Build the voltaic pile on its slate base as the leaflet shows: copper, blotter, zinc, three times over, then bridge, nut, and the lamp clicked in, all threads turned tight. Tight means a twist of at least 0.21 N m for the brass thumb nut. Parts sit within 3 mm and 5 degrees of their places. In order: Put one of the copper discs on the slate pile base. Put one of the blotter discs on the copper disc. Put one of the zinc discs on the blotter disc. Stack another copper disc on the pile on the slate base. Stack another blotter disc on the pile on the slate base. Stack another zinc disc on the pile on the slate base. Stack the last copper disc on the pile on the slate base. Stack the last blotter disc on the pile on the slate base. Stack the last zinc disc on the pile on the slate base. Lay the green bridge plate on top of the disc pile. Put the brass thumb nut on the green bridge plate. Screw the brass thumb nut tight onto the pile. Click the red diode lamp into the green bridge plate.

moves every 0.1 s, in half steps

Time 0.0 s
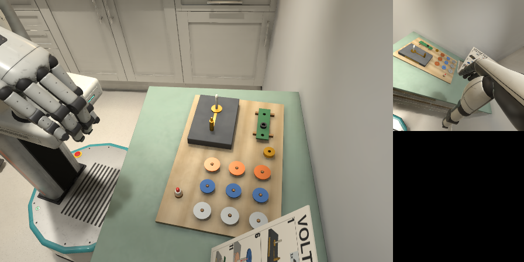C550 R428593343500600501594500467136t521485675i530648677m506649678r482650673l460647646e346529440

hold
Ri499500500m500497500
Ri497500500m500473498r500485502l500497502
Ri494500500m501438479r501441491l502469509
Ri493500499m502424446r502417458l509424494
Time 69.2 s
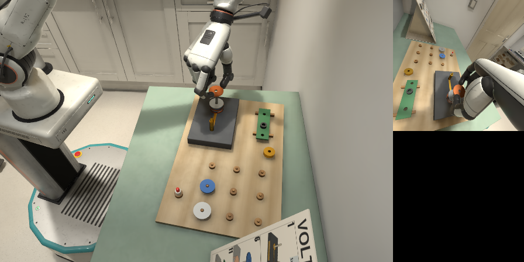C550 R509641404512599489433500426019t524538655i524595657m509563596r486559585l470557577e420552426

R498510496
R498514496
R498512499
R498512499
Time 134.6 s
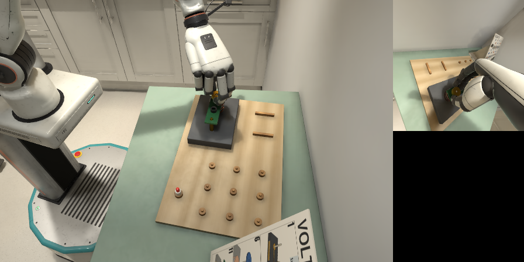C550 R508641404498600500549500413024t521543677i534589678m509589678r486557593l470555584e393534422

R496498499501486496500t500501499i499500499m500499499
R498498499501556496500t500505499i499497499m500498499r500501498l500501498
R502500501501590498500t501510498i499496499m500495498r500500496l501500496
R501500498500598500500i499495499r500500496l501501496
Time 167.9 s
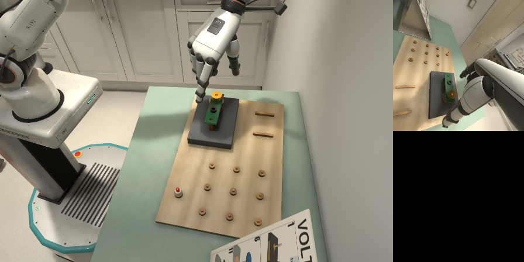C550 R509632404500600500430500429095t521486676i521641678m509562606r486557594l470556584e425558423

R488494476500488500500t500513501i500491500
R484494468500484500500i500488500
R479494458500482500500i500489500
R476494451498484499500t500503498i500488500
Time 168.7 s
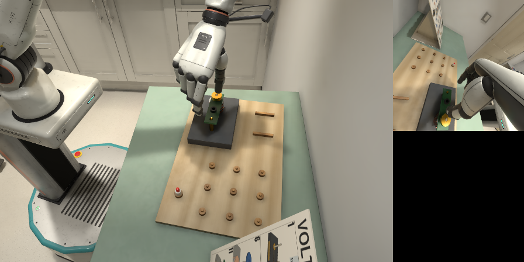C550 R501631385500600501449501414053t522512677i521610678m509562606r486557594l470556584e412545418

R473498446498484499500t500511500i500488500
R473500446497484500500t500511500i500489500
R474500444497484500500t500510500i500494500
R474500444498484499500t500511500i500496500
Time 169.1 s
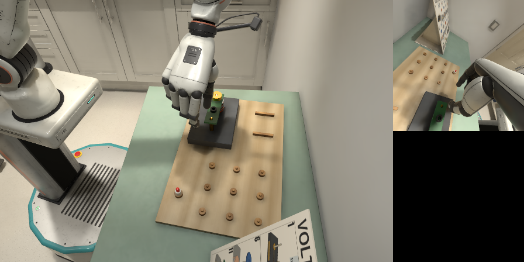C550 R496632373500600500461500408032t521526677i522597678m509562605r486557594l470556584e404540414

R473502446498484499500t500511500
R473502446497484500500t500502499i500495499r500500499
R474504444499484502500t500510498i501487497m500500497r500501497l500500497
R474506444500484500500t500503500i499500500m499500500r499500500l500500501
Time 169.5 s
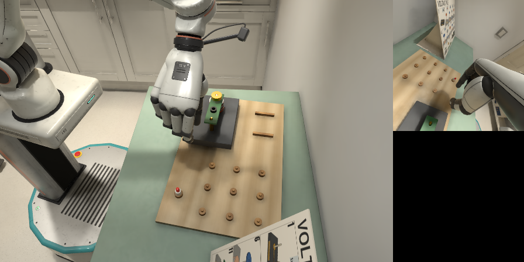C550 R491633361499600501473500404020t522535676i522590677m509562604r486557593l470556584e398537411

R473510446498484499500t500506499i500497499m500500499r499500500l501500500
R473510446498484499500t500499501i499507501m500500502r500500502l500500502
R474512447498484499500
R474516447498484499500
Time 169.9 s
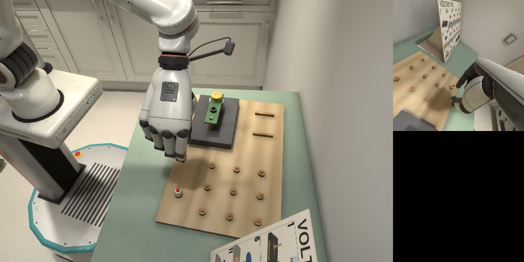C550 R486636349499600501485501401018t522538676i522593677m509562605r486557594l469556585e392534409

R475520450498484499500
R478524452498484499500
R479532458497484500500
R481536464497484500500
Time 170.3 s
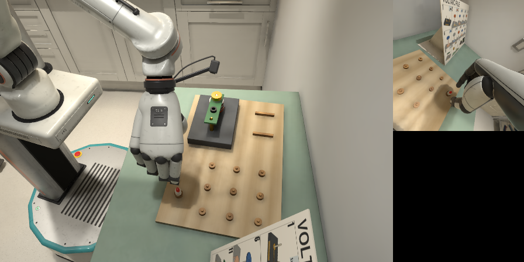C550 R481642338499600501498501400019t522538677i522594678m509562606r486557594l469556585e389533406

R486536475498486499500
R492534484498492499500
R495528494498496499500
R497518498
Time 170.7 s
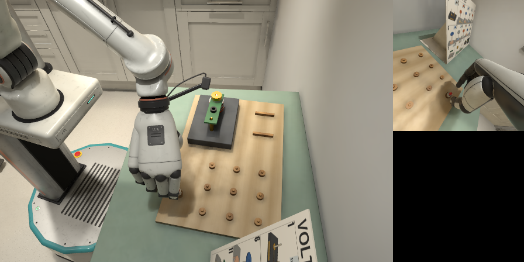C550 R480649334499600500505500400019t522538677i522594678m509562606r486557594l469556585e390534404

R496508499
Ri500501500m499500500l501500500
hold
R500498500
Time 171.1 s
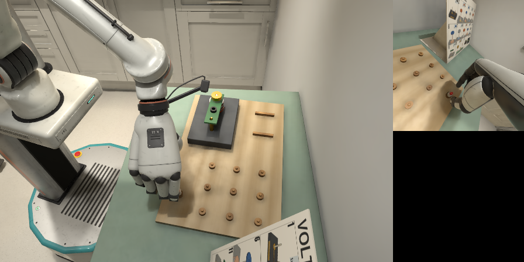C550 R479650334500600500505500400019t521538677i522594678m508562606r486557594l470556585e390534404

hold
hold
Ri500501500
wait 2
Rm499500500
hold
R498498503i501500500
hold
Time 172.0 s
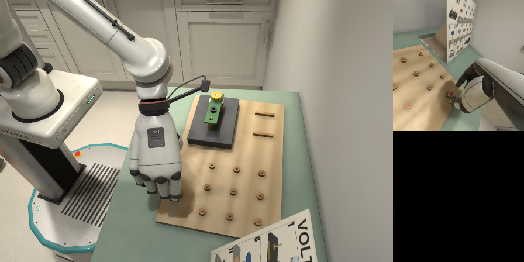C550 R480650334500600500505500400019t521538677i523595678m507562606r486557594l470556585e390534404

Rm499500500
hold
Rm499500500
R499500502t500503500
R500510503t500504500i500498500
R505520504
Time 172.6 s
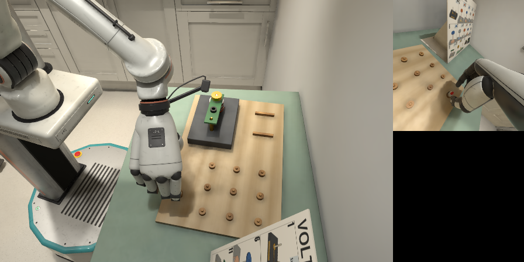C550 R480651335500600500506500400017t522540677i524594678m507562606r486557594l470556585e391534404

R503524502
R499522502t499503500i500498500m499500500
R497520500t500503500
R497518500t500504500i501498500m499500500
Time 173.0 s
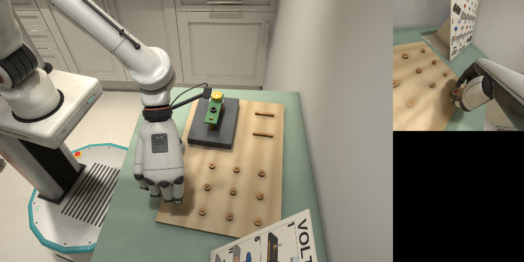C550 R480657335500600500505500400012t521544677i525593678m506562606r486557594l470556585e394536403

R497514500t500504500i501498500m499500500
R497506500t500504500m499500500
Rt500504500i500498500m499500500
Rt500504500i500498500m499500500
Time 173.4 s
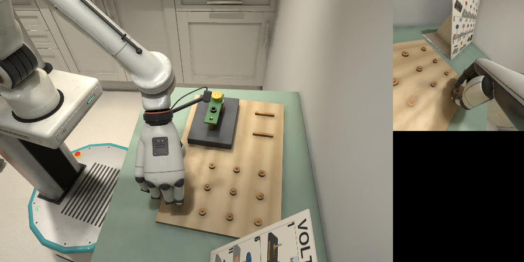C550 R480659335500600500505500400007t522548677i526591678m505562605r486557594l470556585e394536402

Rt500504500
Rt500504500i501498500m499500500
Rt500499500i501498500
Ri501498500m498500501
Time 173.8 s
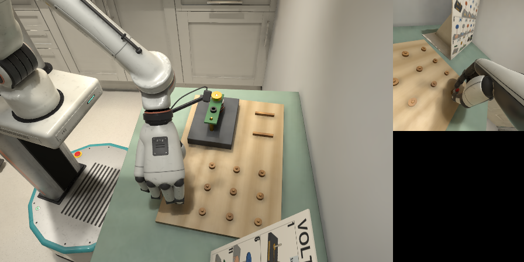C550 R480659335500600500505500400003t522551677i527589678m504561605r486557594l470556585e394536402

Ri501498500
Ri501496500
hold
Ri501496500m499501500
